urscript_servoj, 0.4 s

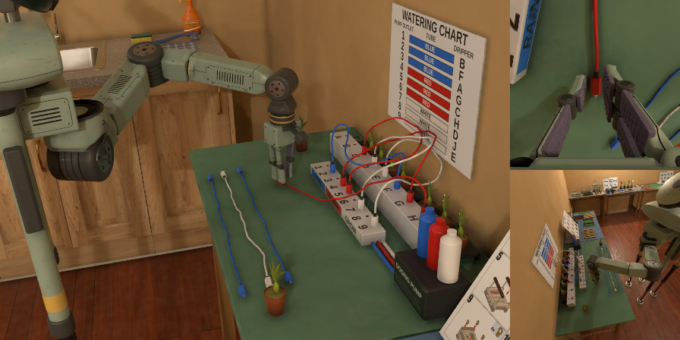R joints -54 107 95 103 75 84 29, 724 33 36, -1 4 -100, -97 -24 0, 21. Torso joints 602. Base. Camera 133 -1215 720, 34 83 -44, 91 -41 -6
servoj([-0.9500, 1.8688, 1.6533, 1.7933, 1.3153, 1.4612, 0.5134])
rq_move(210)
set_torso([0.602])
set_base([0.000, 0.000, 0.0000])

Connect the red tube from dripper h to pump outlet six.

servoj([-0.9445, 1.8429, 1.6844, 1.7986, 1.3442, 1.4344, 0.5040])
